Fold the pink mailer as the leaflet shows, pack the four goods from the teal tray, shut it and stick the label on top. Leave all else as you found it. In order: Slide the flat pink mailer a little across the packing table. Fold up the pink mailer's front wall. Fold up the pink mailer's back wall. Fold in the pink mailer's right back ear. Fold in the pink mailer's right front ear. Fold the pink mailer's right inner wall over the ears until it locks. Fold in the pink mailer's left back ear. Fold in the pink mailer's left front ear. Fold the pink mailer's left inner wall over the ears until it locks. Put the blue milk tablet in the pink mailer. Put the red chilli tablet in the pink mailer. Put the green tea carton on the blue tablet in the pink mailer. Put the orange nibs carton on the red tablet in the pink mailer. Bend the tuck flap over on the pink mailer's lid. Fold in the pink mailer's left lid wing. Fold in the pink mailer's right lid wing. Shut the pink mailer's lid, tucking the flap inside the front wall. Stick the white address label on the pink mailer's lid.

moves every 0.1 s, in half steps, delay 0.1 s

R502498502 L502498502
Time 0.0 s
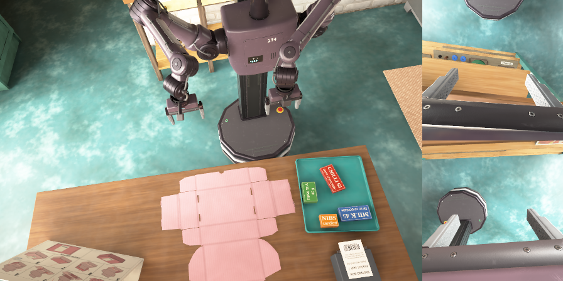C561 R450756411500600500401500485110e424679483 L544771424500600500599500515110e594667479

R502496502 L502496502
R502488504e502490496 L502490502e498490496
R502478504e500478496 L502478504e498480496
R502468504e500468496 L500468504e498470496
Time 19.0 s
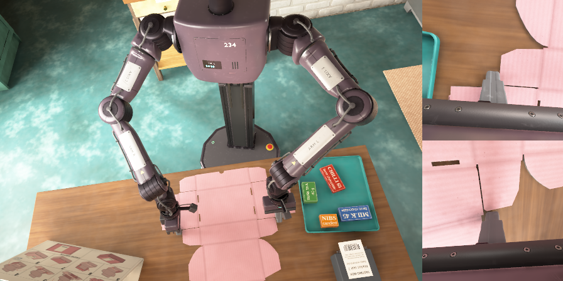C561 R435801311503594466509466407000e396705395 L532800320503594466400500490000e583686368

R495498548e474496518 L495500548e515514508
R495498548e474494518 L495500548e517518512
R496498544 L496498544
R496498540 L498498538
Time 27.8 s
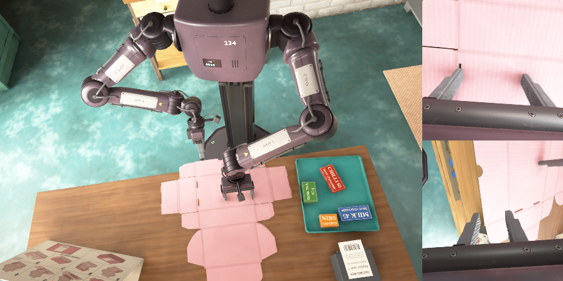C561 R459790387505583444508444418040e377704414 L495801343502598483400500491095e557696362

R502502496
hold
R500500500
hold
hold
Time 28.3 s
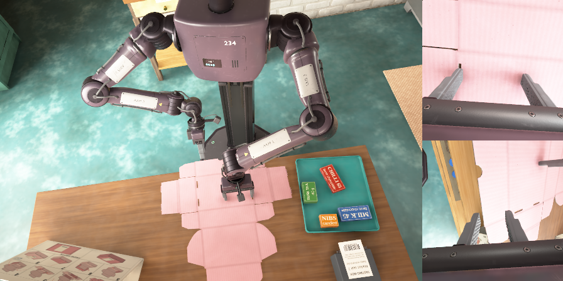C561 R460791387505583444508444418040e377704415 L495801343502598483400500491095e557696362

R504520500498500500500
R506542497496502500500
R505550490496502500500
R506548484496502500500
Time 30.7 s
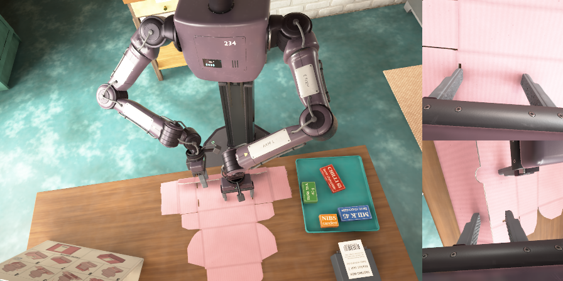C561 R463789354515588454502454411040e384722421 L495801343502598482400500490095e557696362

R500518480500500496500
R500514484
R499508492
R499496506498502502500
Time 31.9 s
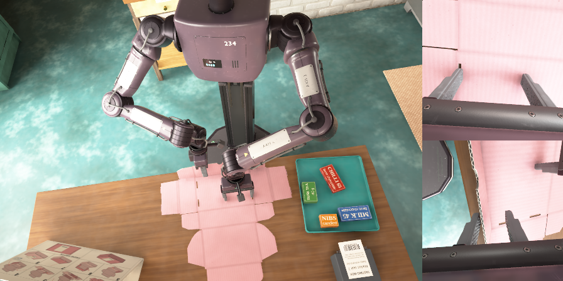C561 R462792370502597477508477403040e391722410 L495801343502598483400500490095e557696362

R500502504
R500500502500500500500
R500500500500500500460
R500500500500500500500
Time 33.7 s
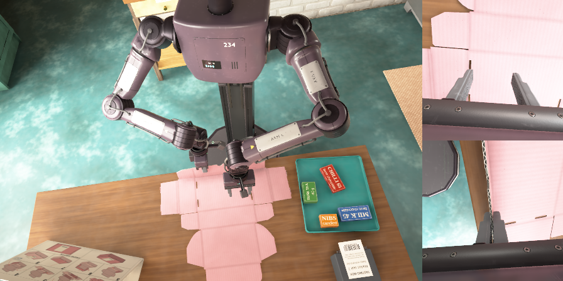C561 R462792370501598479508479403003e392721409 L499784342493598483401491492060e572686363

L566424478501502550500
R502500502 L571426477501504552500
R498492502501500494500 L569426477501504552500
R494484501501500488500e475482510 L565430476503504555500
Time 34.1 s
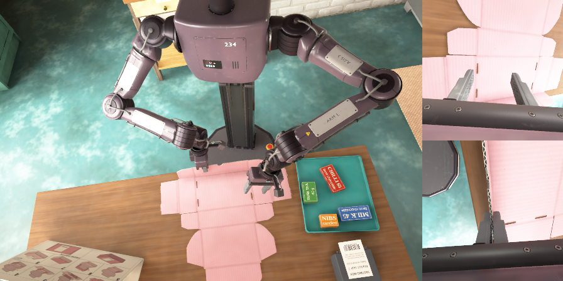C561 R462791370503598479508479403003e391721410 L514767337456588484411454494060e605683385

R492480501501500486500e469474509 L557446477507508553500
R490478501501500486500e471474513 L549462477509514549500
R492480499501500486500e470476517 L536486477513520548500
R492480499501500486500e472476517 L526504478516524546500
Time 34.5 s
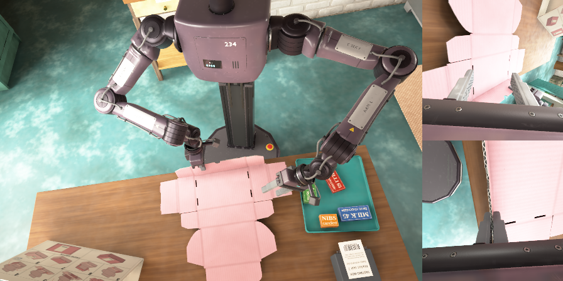C561 R460787370512597480506479402003e384715413 L525758331424565496435424497060e613684397

R492480501501500488500e472476517 L520518482518528542500
R492480501499500488500e472476519 L514526483518532540500
R490480501499500486500 L510530485518532540500
R490480503501502486500 L508532485519530536500
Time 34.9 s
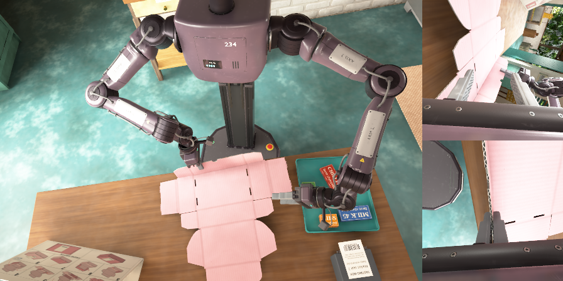C561 R459782370521596481504479402003e378710417 L529764327410538522461408498060e601691382

R490480503501502486500 L501536490512520523500
R492482503501500486500 L492536497505510513500
R496488504 L494522503
hold
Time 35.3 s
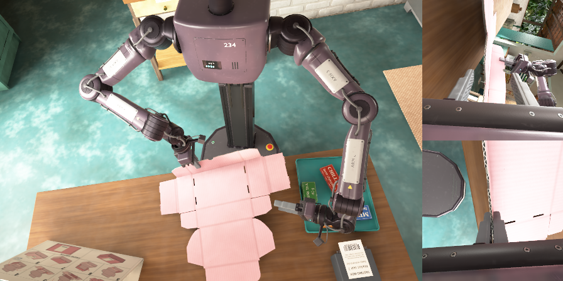C561 R457779370529594481502480402003e374708422 L528771325409525534472404495060e588699374

L500498502
hold
R500500502500500498500
hold
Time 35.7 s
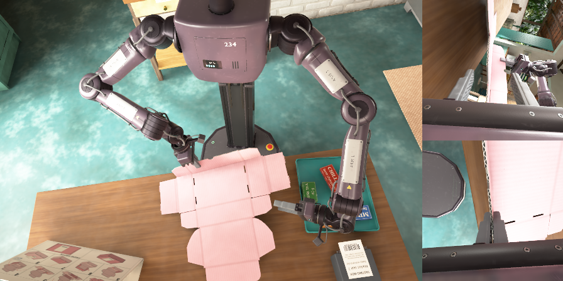C561 R457779370529594481502480402003e374708422 L529771325409525533472404495060e588699374

L498498502
L498498502
hold
hold
L483504504
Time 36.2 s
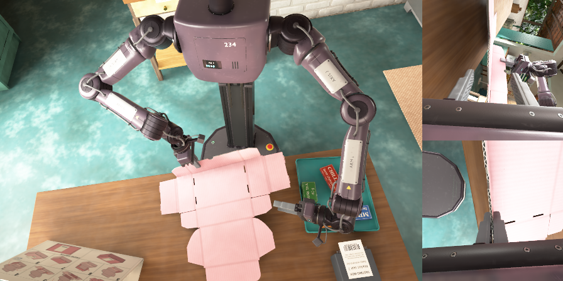C561 R457779370529594481502480402003e374708422 L528771325409525533472404495060e588699374

L465510505
L445514503
L434516499
L428518497
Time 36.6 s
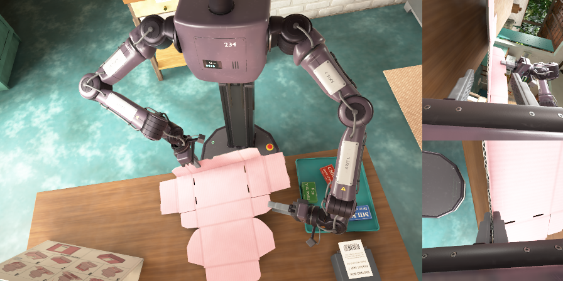C561 R457779370529594481502480402003e374708422 L520774325409525533472404495060e584703372

L432518497500498500500
L444512498
R500498502 L460508500500500500460
L480502500500500500460
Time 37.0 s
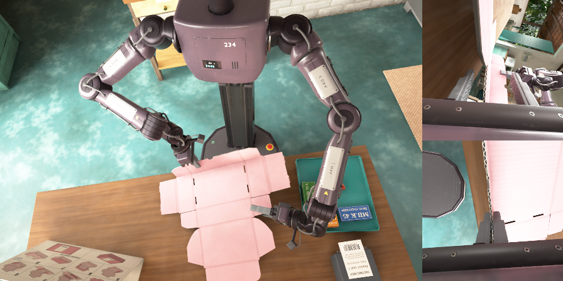C561 R457779370529594481502480402003e374708422 L506778323409525533472404495060e577707371

L494496501500500500460
hold
L500494504
L500496504500500500460
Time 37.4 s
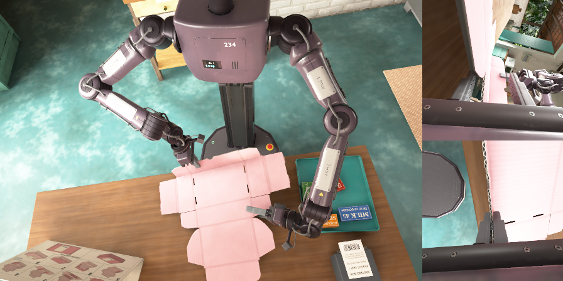C561 R457779370529594481502480402003e374708422 L504778323409525533472404495039e577707371

L500496502500500500469
hold
L500498504
L500498504
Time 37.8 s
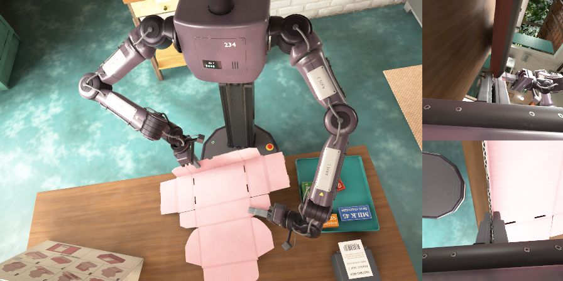C561 R457779370530594481502480402003e374708423 L504777323409525533472404495003e577707370

hold
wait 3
L502496504
hold
hold
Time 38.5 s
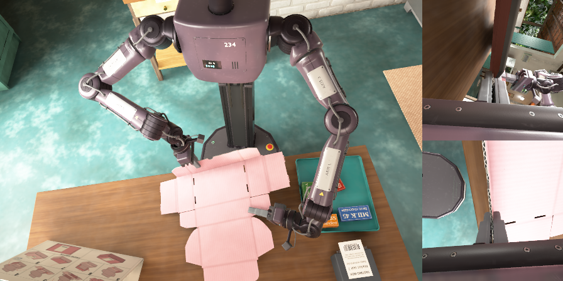C561 R457779370530594481502480402003e374708423 L504777323409525533472404495002e577707371

hold
R500500502500500502500 L500496504492502501500
R502502502500500504500 L500496504482504500500
R502504502 L500494504478506502500
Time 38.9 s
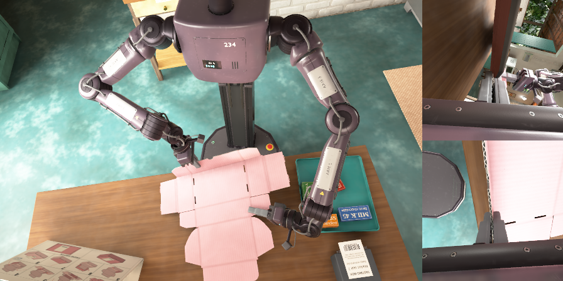C561 R457779370529594481503480402003e375708422 L504777323409527533472404501002e578705371

R502504502500502502500 L500494504476508502500
R502502502500502504500 L500494504472508501500
R502502502 L499494506468508501500
R502504502502500504500 L501496508466508501500
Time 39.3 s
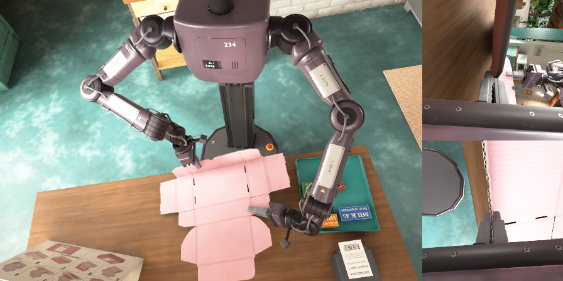C561 R458780370526595481503480402003e376709420 L504776324411532532474406522002e581702371

R504504502 L501494508464510500500
R504504502500502502500 L501498508462510500500
R504506502498502504500 L501500508462510500500
R504508502499502506500 L503506510462508502500
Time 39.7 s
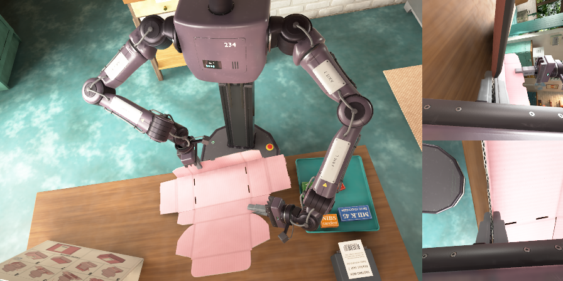C561 R459782370523596481504480402003e378710418 L504776325412540528477415548002e586697372

R506510503499500508500 L505512513461508504500
R506512503499500508500 L507516513459508506500
R508512503499502508500 L507518515459508506500
R506512503499502508500 L505518515459506506500
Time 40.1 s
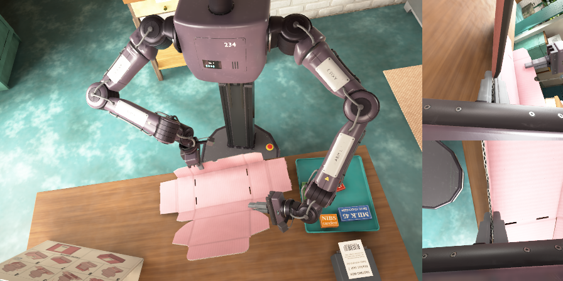C561 R460785370516597481505480402003e382712413 L505779327412543520483432571002e591696375

R504512502497500508500 L504518517461506504500
R506512503497500506500e514500481 L504518517461506504500
R504512502499502506500e514496477 L502518516461504504500e507500507
R504510500499502506500e516494478 L502516516463504504500
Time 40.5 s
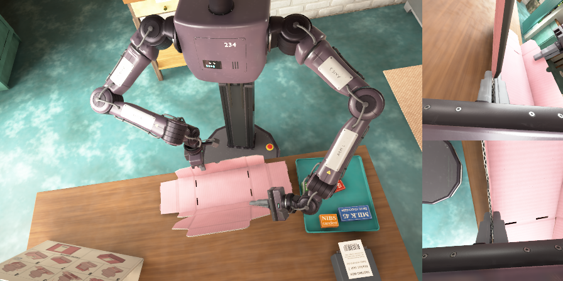C561 R461788370509598480507480402003e385713409 L506783330411544510488455588002e594696378

R504510502497502506500e514494481 L501516514465504505500
R502510502497500506500e514494481 L500518516467502505500
R502510502499500506500e514494481 L502516516468502503500
R504508502500502504500e514494483 L503516514470502503500
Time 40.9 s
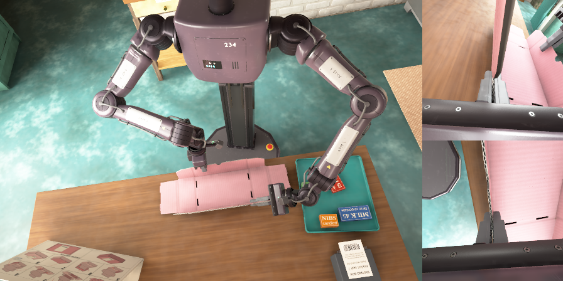C561 R462791370504598480508480402003e389711404 L507787333409542501491478597002e597698380

R502506502498502504500e512490483 L501514514474502503500
R500502500e505486486 L499508512478500502500
R500502502500500500540e501490492 L497502510482500498500
R498502502500502500540 L497498508488500499500
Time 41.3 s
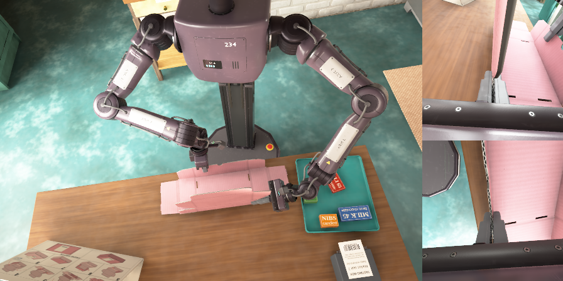C561 R462792370502598479509479403003e390709401 L507789335409541494491495599002e598699382

R498502502500502500540 L497500506
R498502502498502500540
R500500504500500500539
R500498504500500500500
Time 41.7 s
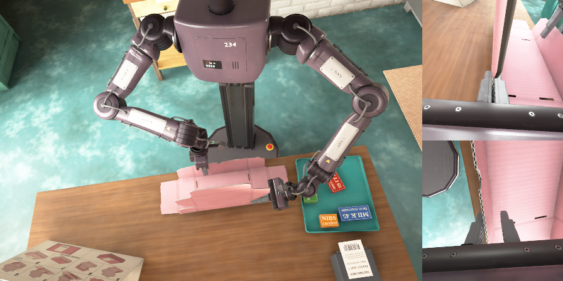C561 R462792370501598479508479403040e390709401 L507790335409541493491496600002e598699382

hold
hold
hold
hold
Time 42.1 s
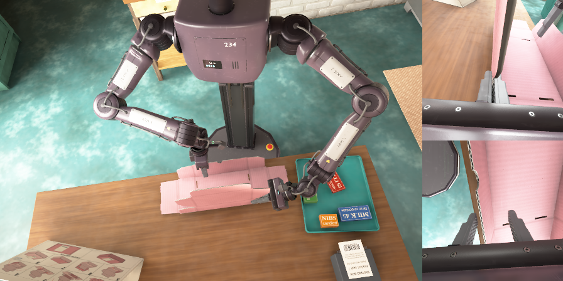C561 R462792370501598479508479403050e391709401 L507790335409541493491496600002e598699382

hold
L498498502
R498500504 L498500500
hold
R498498504
hold
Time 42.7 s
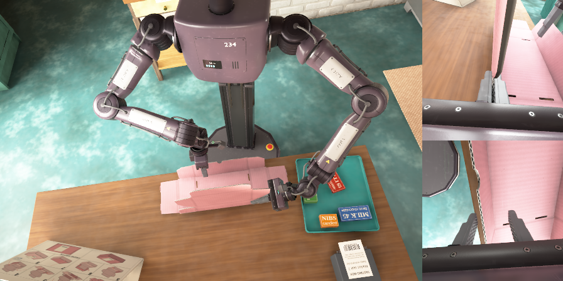C561 R462792371501598479508479403050e390709402 L507790335409541493491496600002e598699382

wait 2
R498496502500500500505
R497476506e497478490
R497454508500500498500e494454483
R490432503501504492500e476442496
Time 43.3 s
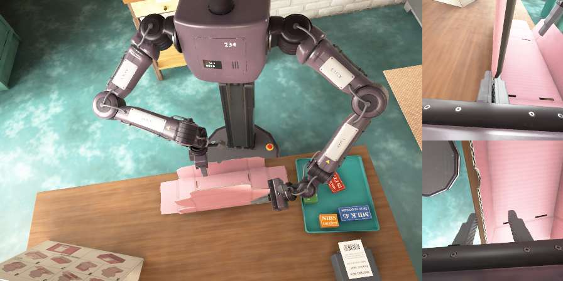C561 R462788371502598479508479403051e389704400 L507790335409541493491496600002e598699382

R482426494502508484500e456450522
R470452475501514472500
R462482454502520462500
R455498443502524456500
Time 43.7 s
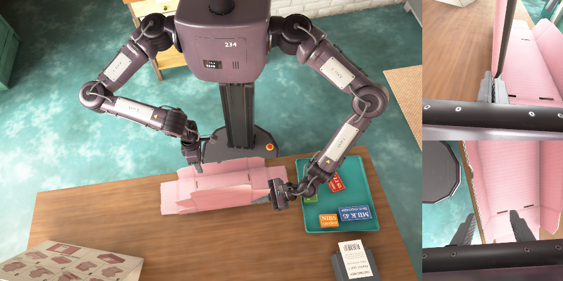C561 R457777367515597479497480402055e377697411 L507790335409541493491496600002e598699382

R456502439500524456500
R456502439500524456500
R458502438500524456500
R465504430500522460500 L500498502
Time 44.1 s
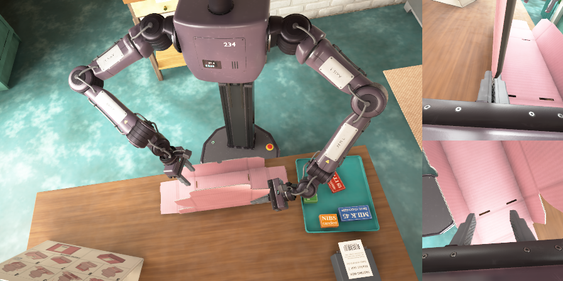C561 R447777352545585474470487405055e369698425 L507790335409541493491496600002e598699382

R474506421500522464500
R489512412501518474500e522520464
R504520416502514484500
R513534447501510492500
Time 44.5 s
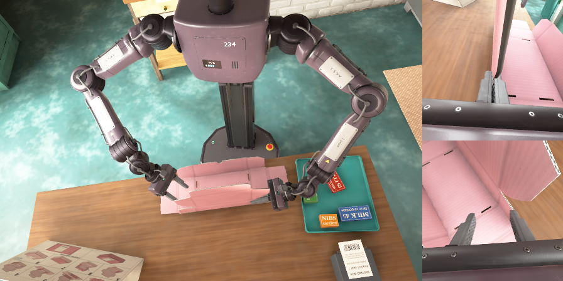C561 R443780333558575468456496410055e373702420 L507790335409541493491496600002e598699382

R513548489
R506548523496500502500
R500540540493496505500
R499526554493490513500
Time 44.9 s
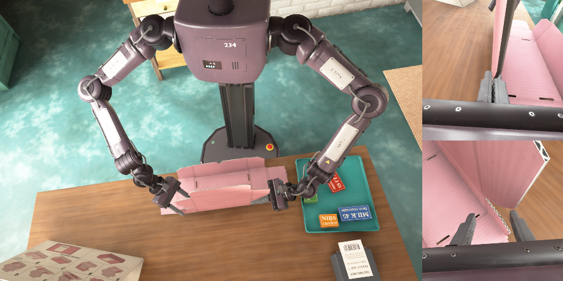C561 R445790334558574466456494411055e375706420 L507790335409541493491496600002e598699382

R500512560492484521500
R508508557489480529500
R517508548488478535500
R525508537490478537500
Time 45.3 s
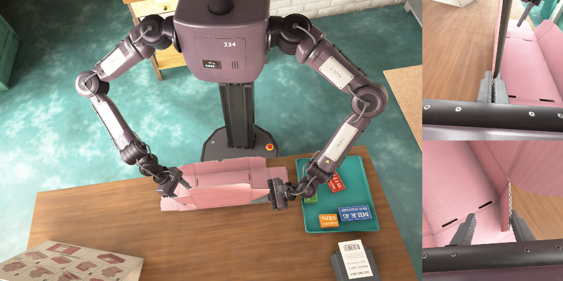C561 R446792345548581467469481407055e372704424 L507790335409541494492496600002e598699382

R529508527490478537500e518498462
R534508517490480539500
R537504508490484541500
R544502498490486539500
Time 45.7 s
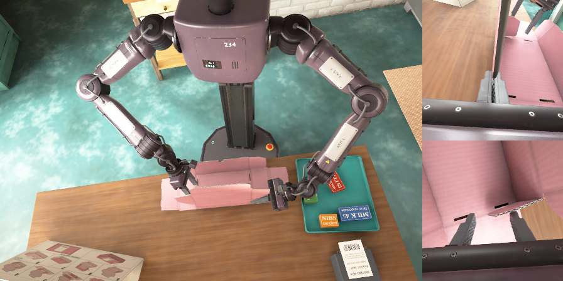C561 R452794350527590466491468406055e378705414 L507790335409541494491496600002e598699382

R547502489490488535500
R546500480489494527500
R538500478490498517500
R521498486
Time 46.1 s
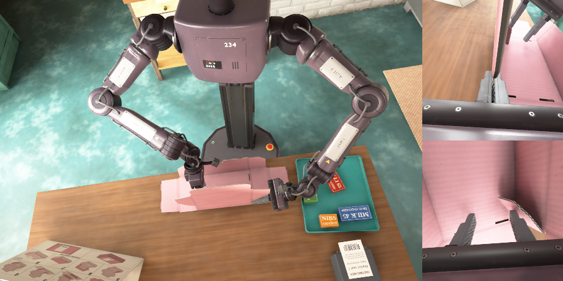C561 R462795347508592461506460409055e390709402 L507790335409541493491496600002e598699382

hold
R498498500
hold
R498496502500500500495
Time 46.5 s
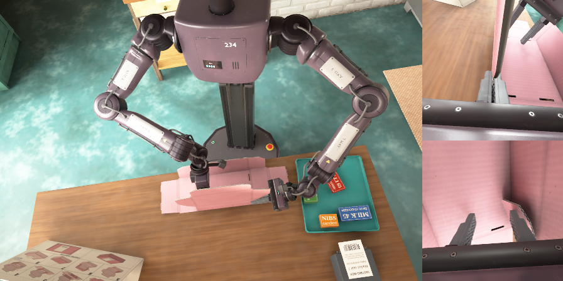C561 R464795345507591460507459409055e391709401 L507790335409541493491496600002e598699382

R497480506504500502500
R495458514508500503500
R485434527512500505500e499468486
R474424544516500506500e495456487
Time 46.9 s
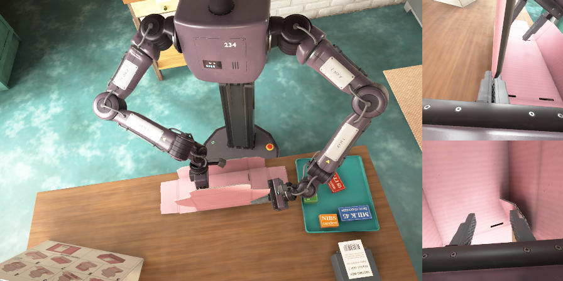C561 R463789347505593463507463407052e391705399 L507790335409541493491496600002e598699382

R459444566516500506500e474450503
R445472585512500503500e455458528
R439488592508502501500e446458543
R438492594508502501500e447468553
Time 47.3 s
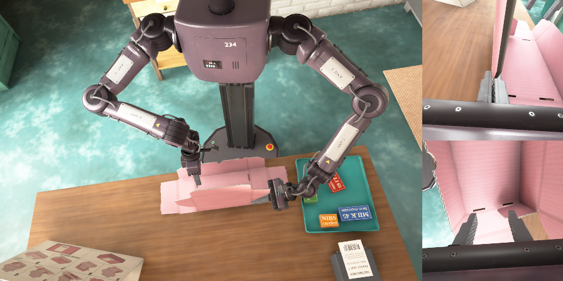C561 R454778362502596472508472404050e381695405 L507790335409541493491496600002e598699382

R443492593508500501500e449482563
R445498591508498501500e450490573
R448518581508500501500e456496574
R457540566506500501520
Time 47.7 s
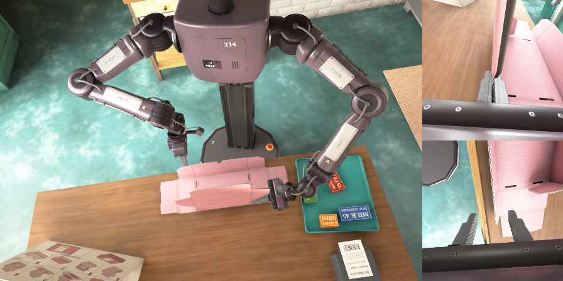C561 R441778381502597477509477403050e370692420 L507790335409541493491496600002e598699382

R475564532
R492576497500500500500
R499558466496500500500
R501528446492500499500
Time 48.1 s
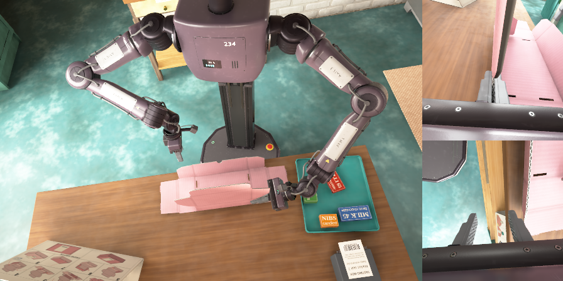C561 R436793384502598478509478403065e369697425 L507790335409541493491496600002e598699382

R504508438490500499500
R510500439490500499500
R522498442492500499500e522504458
R535498449492500499500
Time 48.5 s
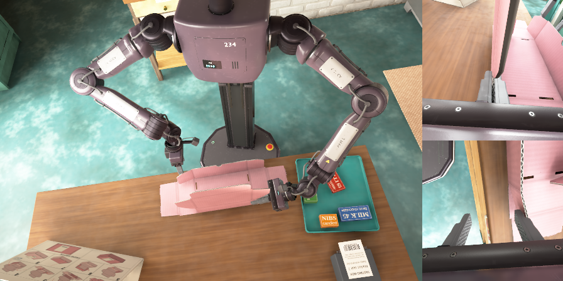C561 R438794372502596472508472404070e373699419 L507790335409541492490497599002e598699382

R548498463
R554498479498500500461
R553496493504500500500
R548494501512500501500
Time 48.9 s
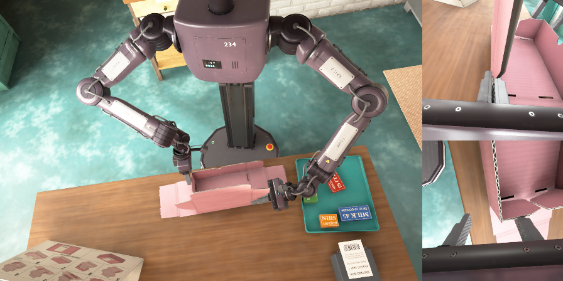C561 R448794365502595470508470405070e381702408 L507790335409541493491496599002e598699382

R542496504518500502500
R538498506522500502500
R530498505520500502500
R524494498518500500497e535496467
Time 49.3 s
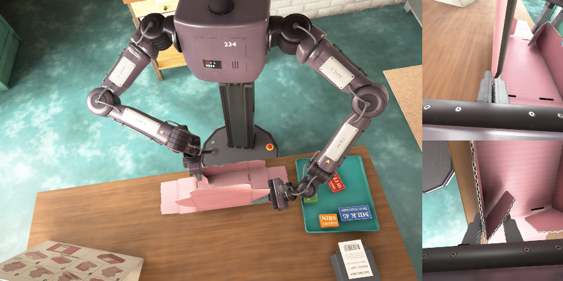C561 R458794365501599486509486401031e391704399 L507790335409541493491497600002e598699382

R518496498516500500500e533490469
R516496498514500501500e531488471
R510496499508500501500e520492482
R504496500502500498500
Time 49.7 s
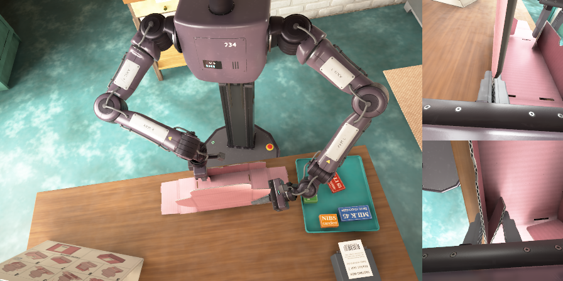C561 R461793365499600496509496400028e397702393 L507790335409541493491497600002e598699382

hold
R498498500498500498503
hold
R500498500
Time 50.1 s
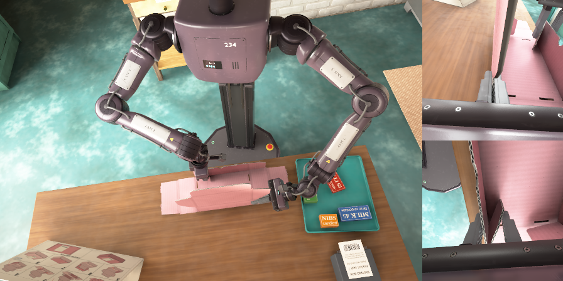C561 R461793365500600497509497400028e396702393 L507790335409541493491497600002e598699382

R500486500e503486494
R500464500498500500490e499466490
R496438504498500498490e491444491
R489416507496502496490e476438502
